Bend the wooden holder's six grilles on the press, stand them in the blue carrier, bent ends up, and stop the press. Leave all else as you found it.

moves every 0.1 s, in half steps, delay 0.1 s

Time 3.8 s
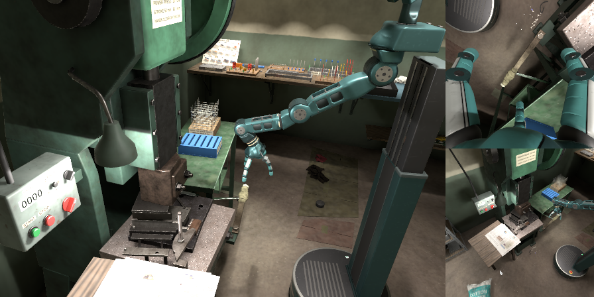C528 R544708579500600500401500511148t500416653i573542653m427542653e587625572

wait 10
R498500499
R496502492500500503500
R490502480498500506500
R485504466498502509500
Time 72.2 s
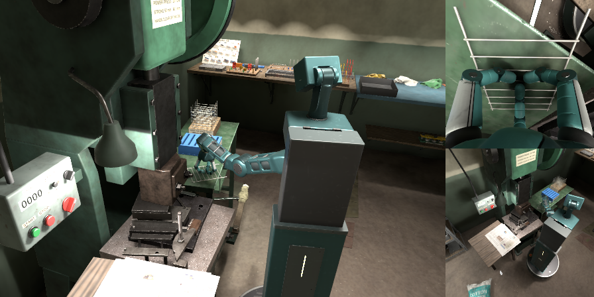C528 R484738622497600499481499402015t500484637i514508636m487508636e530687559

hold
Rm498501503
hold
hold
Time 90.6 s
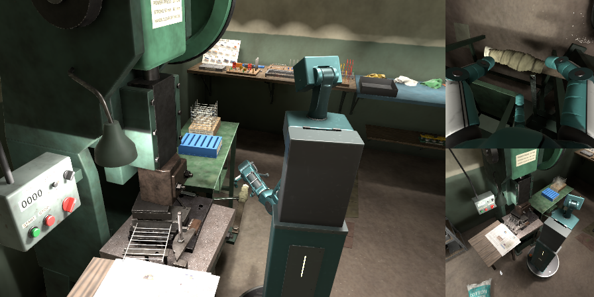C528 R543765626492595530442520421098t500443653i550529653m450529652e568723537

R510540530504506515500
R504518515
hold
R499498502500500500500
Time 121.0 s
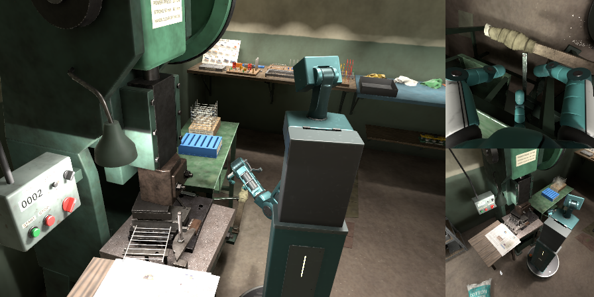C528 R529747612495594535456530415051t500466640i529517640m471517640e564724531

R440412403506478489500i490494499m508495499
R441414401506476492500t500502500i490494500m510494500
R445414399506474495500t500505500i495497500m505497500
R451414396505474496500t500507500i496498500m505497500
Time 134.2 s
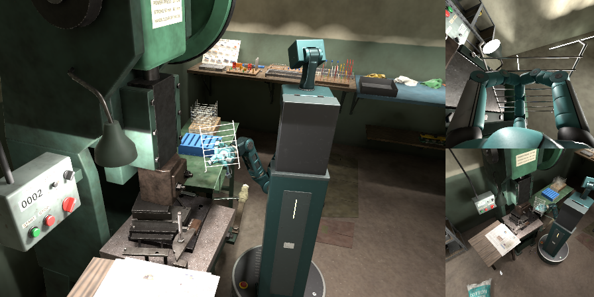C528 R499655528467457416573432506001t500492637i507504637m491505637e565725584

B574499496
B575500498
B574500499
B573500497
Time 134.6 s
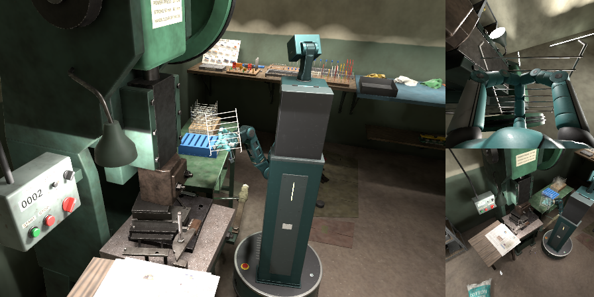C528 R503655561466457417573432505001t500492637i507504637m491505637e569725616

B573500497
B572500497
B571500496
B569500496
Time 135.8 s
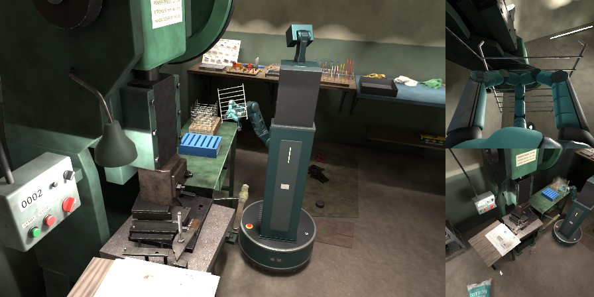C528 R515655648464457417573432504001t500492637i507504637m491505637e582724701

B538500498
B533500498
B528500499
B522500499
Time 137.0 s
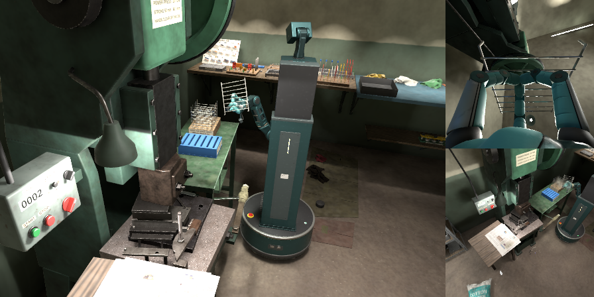C528 R518655674463457418573432503001t500492637i507504637m491505637e587724726

hold
hold
hold
R488500503490502493500
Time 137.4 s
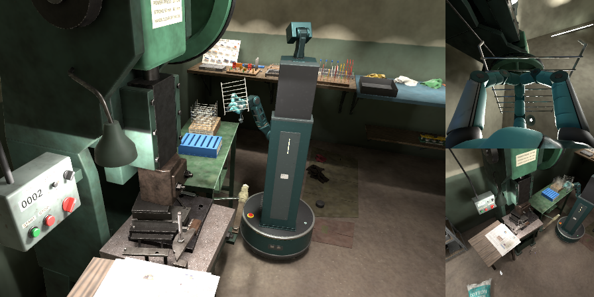C528 R518655674463457418573432502001t500492637i507504637m491505637e587724726

R471500506480502483500
R451500509464504471500
R430500513452506461500
R419504515444506455500
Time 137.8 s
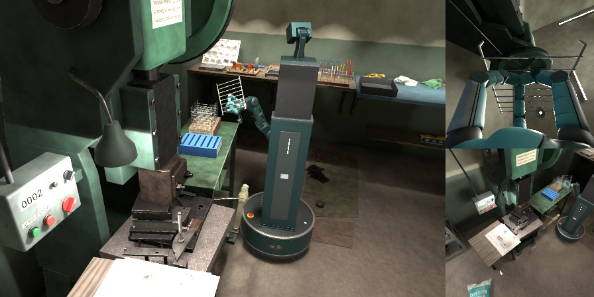C528 R512655675456450426565425512001t500492637i507504637m491505637e587724726

R417506518440508453500
R417510518437508453500
R418510519436508455500
R421512519436506455500
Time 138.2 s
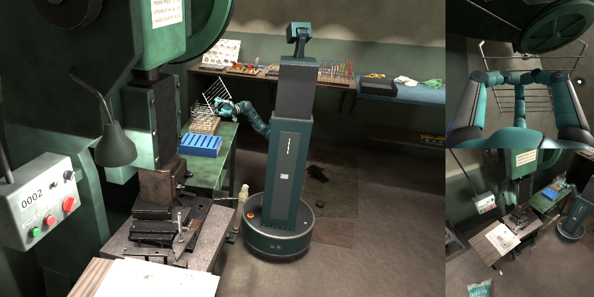C528 R493656680434441454539420545001t500492637i507504637m491505637e584723723

R422516517435506457500
R426520515436508459500
R432522511434508461500
R438526509432508464500
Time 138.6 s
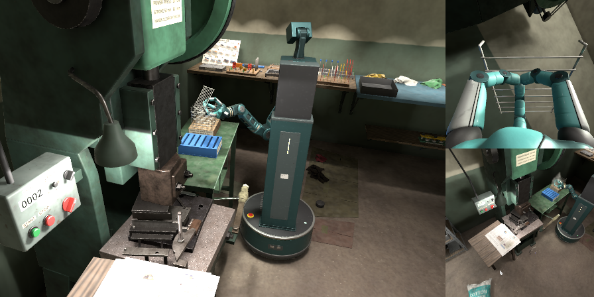C528 R476660684414450485520442579001t500492637i507504637m491505637e578720720

R445532504432508467500
R454536501432506467500
R460540500433506470500
R468548499432506474500
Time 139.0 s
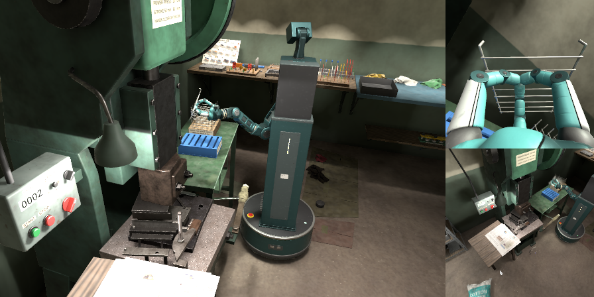C528 R463667686404473510515484598001t500492637i507504637m491505637e573717715

R474552498432506477500
R481556498434502481500
R488556499439500485500
R495546496456500489500
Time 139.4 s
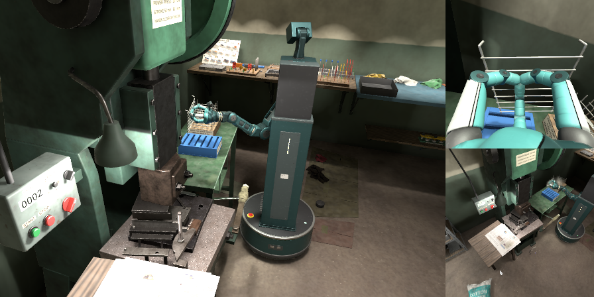C528 R457678686402498521519530593001t500492637i507504637m491505637e571715712

R501530496472500494500
R501514498485500496500
hold
hold
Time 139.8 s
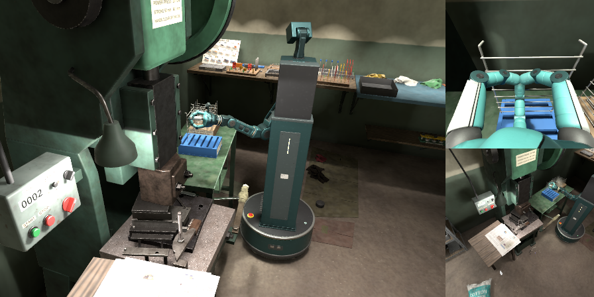C528 R456686686402508520521550584001t500492637i507504637m491505637e572716712

hold
hold
hold
hold
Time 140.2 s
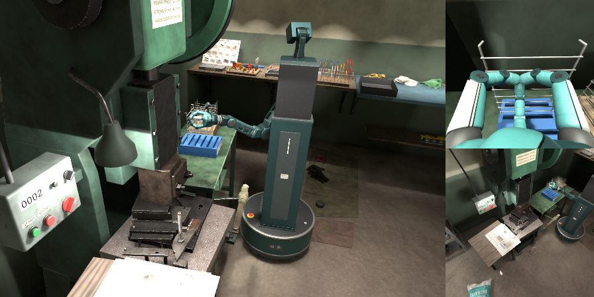C528 R456686686402508520522551583001t500492637i507504637m491505637e572716712

R502500501
hold
hold
hold
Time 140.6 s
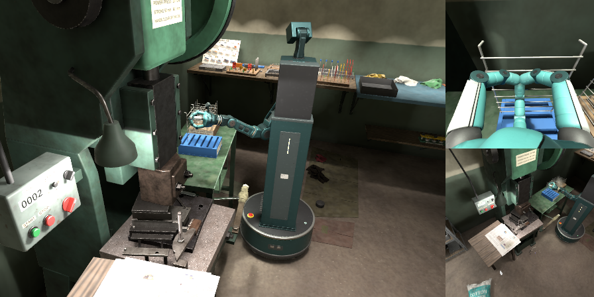C528 R456686686402508520522551583001t500492637i507504637m491505637e572716712

hold
hold
hold
hold
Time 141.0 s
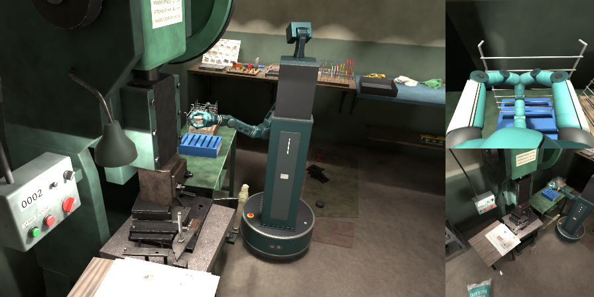C528 R456686686402508520522551583001t500492637i507504637m491505637e573716712

R500498503 B499500501
R501498506 B497500501
R503500510 B496500501
R503500512 B494500501
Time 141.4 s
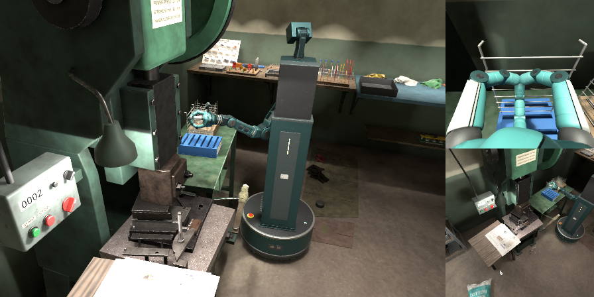C528 R456686686402509520522551583001t500492637i507504637m491505637e572716712

R504498515 B492500501
R503498520 B490500500
R502500524 B488500498
R504502528 B486500498
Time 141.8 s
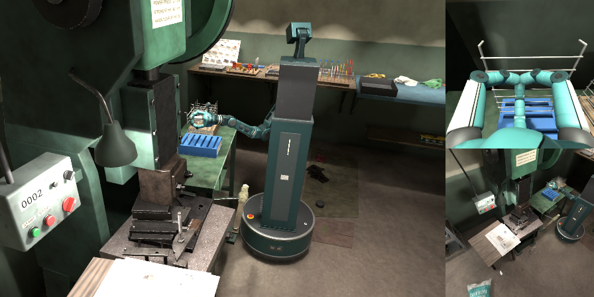C528 R456686686402508520521551584001t500492637i507504637m491505637e573717711

R506500529 B485500498
R504500531 B485500498
R506498529 B484500499
R504500531 B484500500
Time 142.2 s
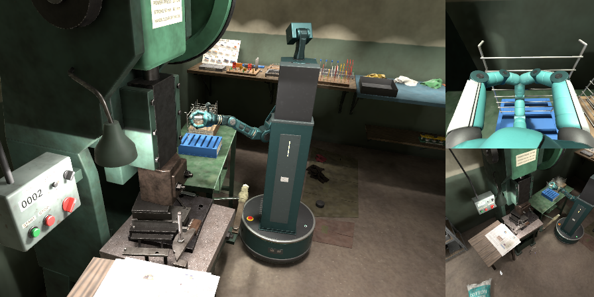C528 R456686687402508520521551584001t500492637i507504637m491505637e573718708

R505500526 B484500500
R506500529 B484500500
R506500532 B483500500
R506500532 B484500500
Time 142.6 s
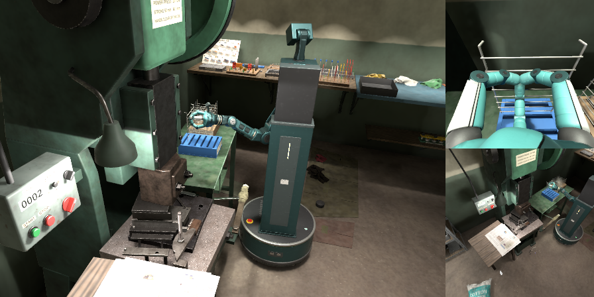C528 R456686686402508520521551584001t500492637i507504637m491505637e574720704

R506498532 B484500500
R504498531 B485500500
R504500528 B486500500
R504500528 B487500500
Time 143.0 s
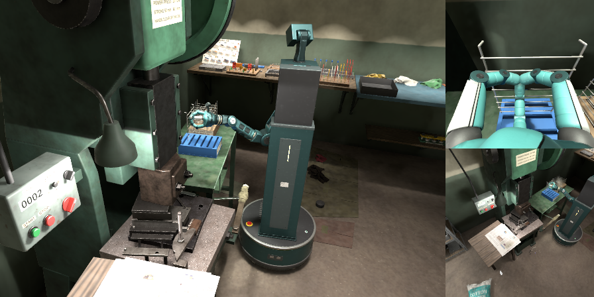C528 R456686686402508520521551584001t500492637i507504637m491505637e574721700

R505500526 B487500500
R506500522 B488500501
R504500518 B490500501
R502498517 B492500500
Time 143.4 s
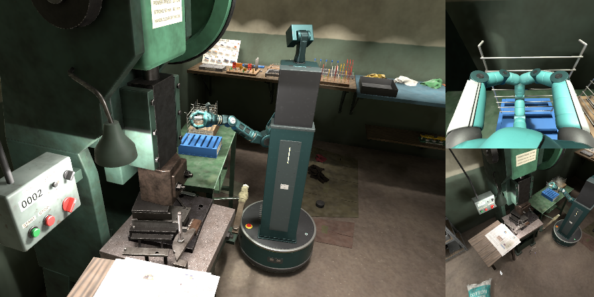C528 R456686686402509520521551584001t500492637i507504637m491505637e574721697

R502498514 B494500500
R502500511 B495500500
hold
R500500503 B499500500
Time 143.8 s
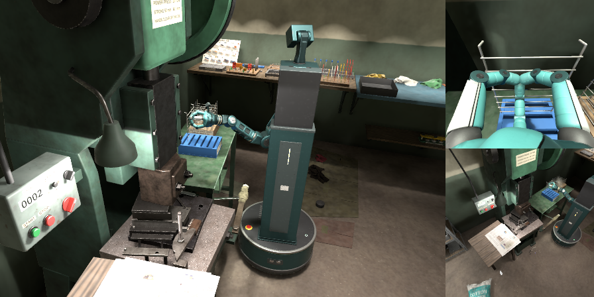C528 R456686686402508520521551584001t500492637i507504637m491505637e574722695

hold
hold
hold
hold
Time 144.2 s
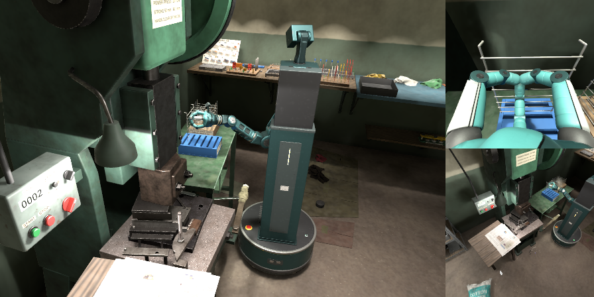C528 R456686686402509520521551584001t500492637i507504637m491505637e574722695

hold
hold
R490500503
R480502507
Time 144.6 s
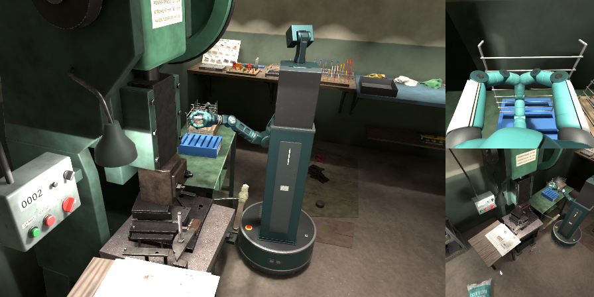C528 R456686686402509520521551584001t500492637i507504637m491505637e574722695

R466506512502502501500
R460508513
R471512508
R486516505
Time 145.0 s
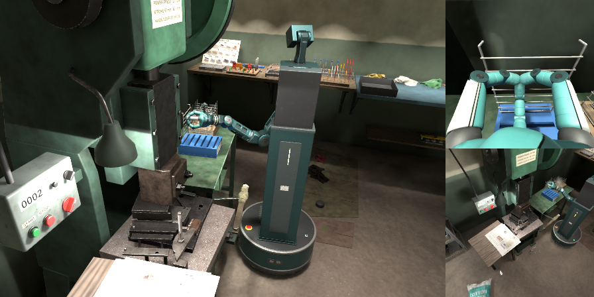C528 R450687688403508521522550584001t500492637i507504637m491505637e570720695

R496520502
R502522501
R500526500
R500528500
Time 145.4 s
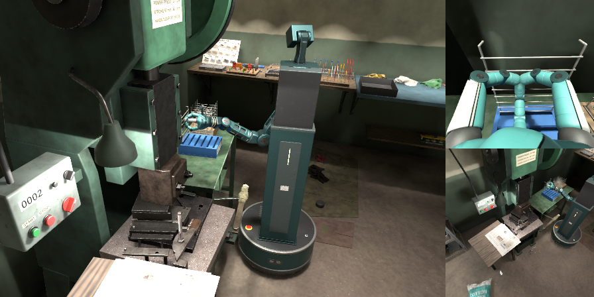C528 R448691689402508521522550584001t500492637i507504637m491505637e570720695

R500536500
R502542501
R501542498
R500536500
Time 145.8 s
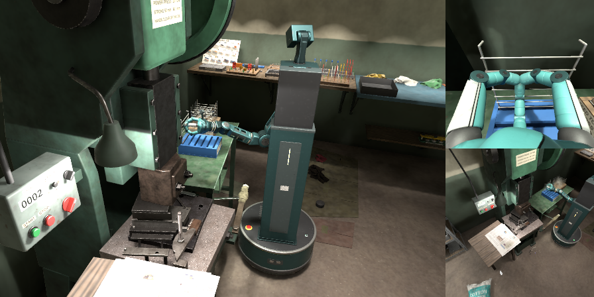C528 R448699689402508521522550584001t500492637i507504637m491505637e572721696

R500524500
R500514500
hold
hold
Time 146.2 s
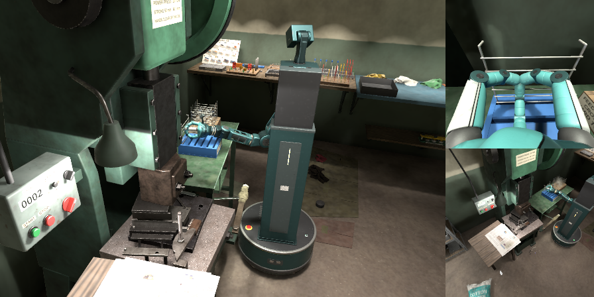C528 R448705689403508521522550584001t500492637i507504637m491505637e573721696

hold
hold
hold
hold
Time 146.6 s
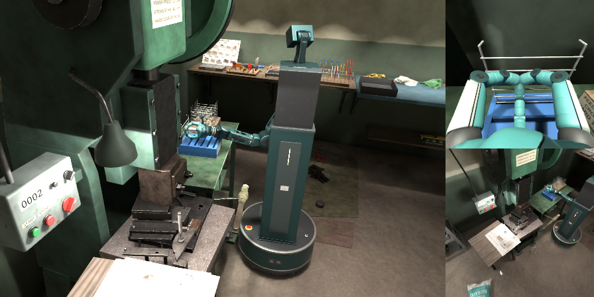C528 R448705689403508521522550584001t500492637i507504637m491505637e573721696

hold
hold
R501500498499500502500
hold
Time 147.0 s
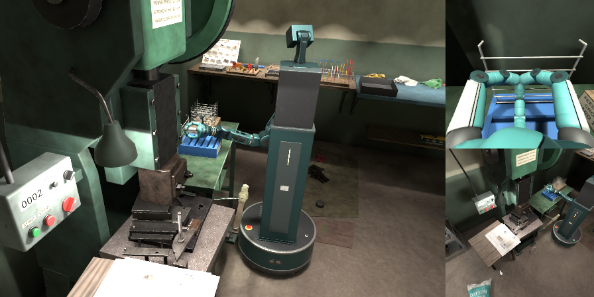C528 R448705689403508521522550584001t500492637i507504637m491505637e573721696

R500500500
hold
hold
hold
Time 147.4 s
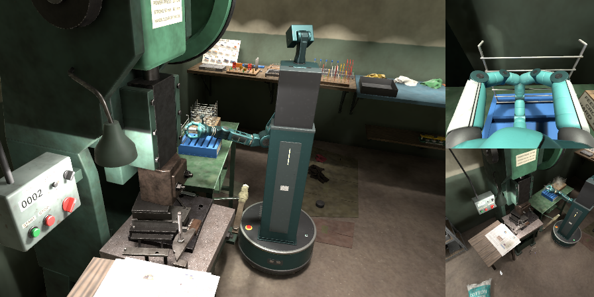C528 R448705689402507521522551583001t500492637i507504637m491505637e573721696

hold
hold
hold
Rt500504496i494496494m507496494
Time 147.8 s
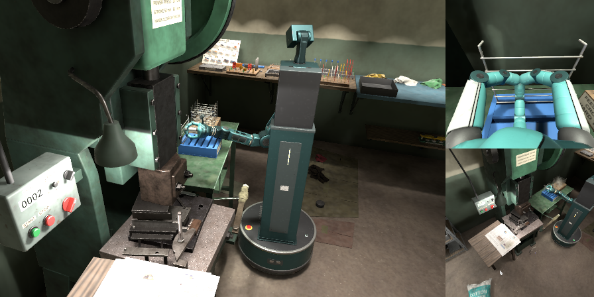C528 R448705689402507521522551583001t500492637i507504637m491505637e573721696

Rt500497498i500500497m501500497
Rt500493500i505503499m496502500
Rt500492501i507504500m495503501
Rt500493501i507504500
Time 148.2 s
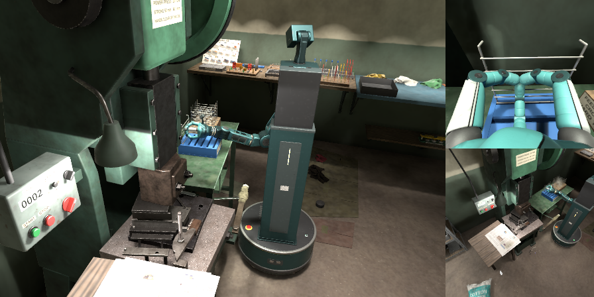C528 R448705689402507521522551583004t500489636i509505636m491505635e573721696

Rt500497500
Ri501501500
Rt500501500
R504500498i499499500
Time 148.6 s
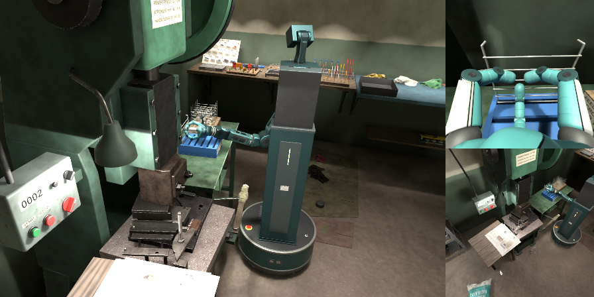C528 R448705689402507521522551583017t500483636i515509636m486508637e573721696

R508498499
R521496496
R533494492502500501500
R540484493512498504500
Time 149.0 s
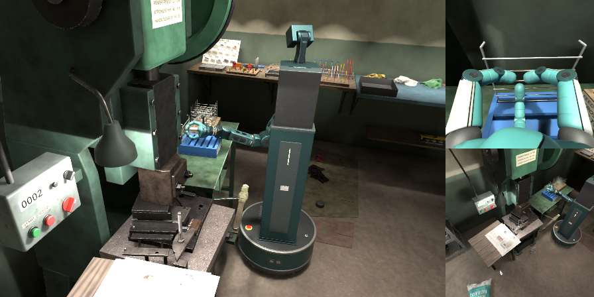C528 R450705688402507521522551583015t500484637i514508636m486508637e575722695

R542470494524496508500
R536456499540492513500
R525444504557490520500
R514436508566488525500
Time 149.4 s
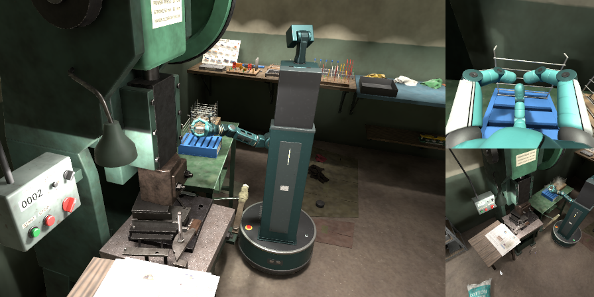C528 R458698687402498518516536592015t500484637i514508636m486508637e581725696

R508434509568488526500
R506432512570488527500
R503434512570488527500
R501434516570490527500
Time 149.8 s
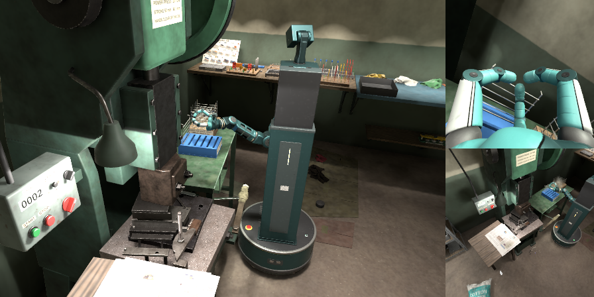C528 R461683688403474502505488599015t500484637i514508636m486508637e578723700

R498434519570490527500
R496438525570488527500
R496440529570488527500
R496446535570488527500
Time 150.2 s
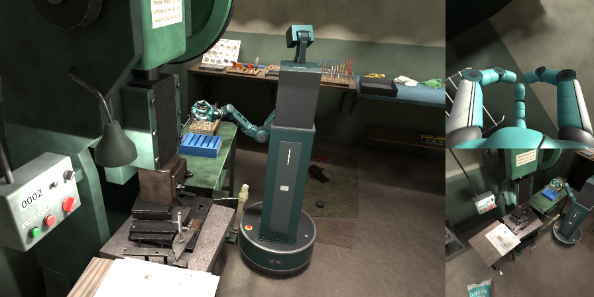C528 R461669692411460476506440580015t500484637i514508636m486508637e567718707

R498450539570486527500
R500460547567484527500
R504468555567484527500
R509476562567482527500
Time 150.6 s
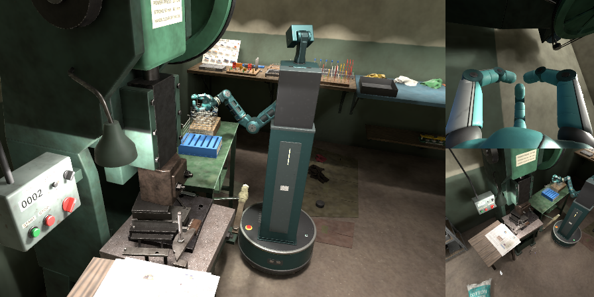C528 R461659698422462450514412546015t500484637i514508636m486508637e555706719

R513480567566480525500
R516486572566480525500
R521490573564480525500
R522494571562478524500
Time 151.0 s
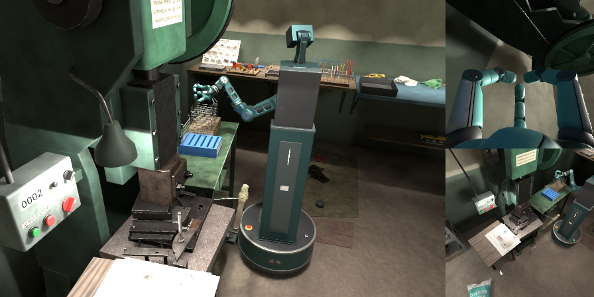C528 R464655713439483423531405496015t500484637i514508636m486508637e548692733

R523494567557478520500
R519496552544482515500
R512498534529488512500
R506500515515494506500
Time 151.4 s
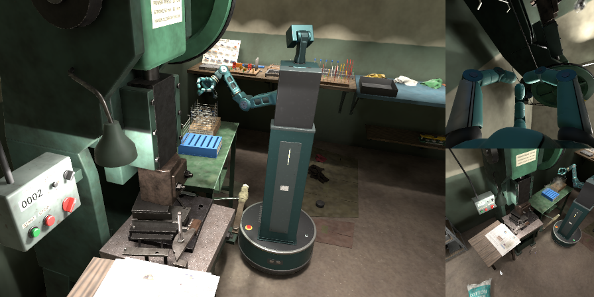C528 R469654727453509412548419466015t500484637i514508636m486508637e545679743

R502500504
hold
hold
hold
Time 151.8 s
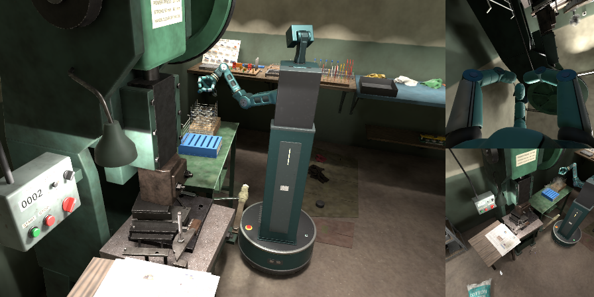C528 R470654729455514412551423462015t500484637i514508636m486508637e545677744

B502500500
B511500501
B526500503
B541500505
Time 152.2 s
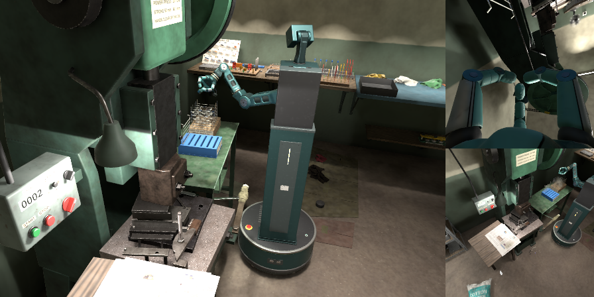C528 R470654730455514412551423462015t500484637i514508636m486508637e545677746

B551500507
B555500507
B553500507
B544500506
